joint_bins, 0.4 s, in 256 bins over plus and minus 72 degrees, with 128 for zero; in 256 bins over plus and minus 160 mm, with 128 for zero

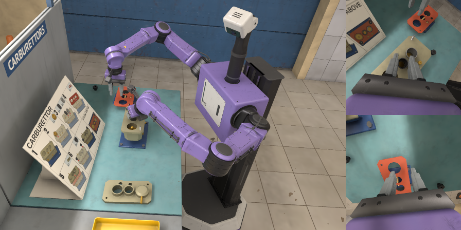R joints 131 51 54 96 81 104 -64, 518 -282 85, 0 -1 -100, 93 -37 0, 40. L joints 102 34 91 102 92 65 -29, 494 -46 125, 13 -64 -76, -98 -21 1, 28. Torso joints 654. Base. Camera 737 890 929, -33 -70 -64, -93 36 8

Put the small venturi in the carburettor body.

128 128 128 128 128 128 128 109 127 128 127 129 127 126 128 50 128 128 128 128
